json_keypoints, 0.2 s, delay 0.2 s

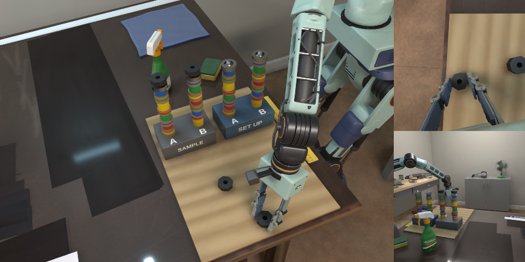R 547 466 37, 22 10 -97, 40 -92 -1, 42. Camera 767 851 834, -12 -67 -74, -96 26 -8
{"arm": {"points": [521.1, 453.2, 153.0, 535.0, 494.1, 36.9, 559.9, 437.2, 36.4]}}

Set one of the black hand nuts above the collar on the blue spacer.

{"arm": {"points": [521.8, 422.3, 199.5, 531.5, 461.1, 83.3, 560.6, 416.6, 83.0]}}
